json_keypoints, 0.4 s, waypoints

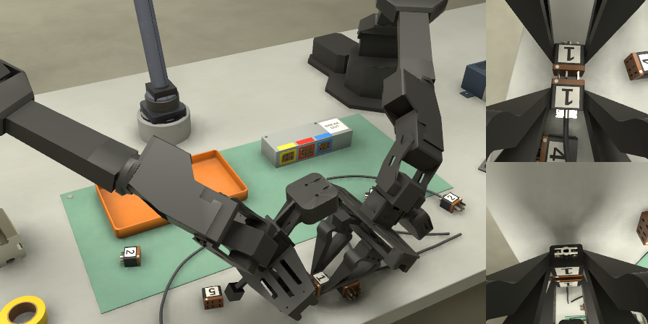R 477 -18 36, -2 56 -83, -100 -1 2, 24. L 477 25 32, -1 -60 -80, -100 1 1, 24. Camera 853 -314 577, -70 40 -59, 49 87 0
{"right": {"points": [479.4, -84.8, 136.2, 499.1, -18.0, 36.0, 454.9, -18.2, 36.9]}, "left": {"points": [478.7, 96.3, 128.4, 455.0, 25.0, 32.3, 499.0, 24.6, 31.8]}}

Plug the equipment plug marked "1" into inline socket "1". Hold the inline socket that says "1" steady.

{"right": {"points": [478.4, -83.9, 136.2, 495.7, -17.1, 36.0, 455.5, -17.5, 36.8]}, "left": {"points": [477.2, 94.6, 128.0, 455.5, 23.2, 31.9, 495.6, 22.7, 31.6]}}
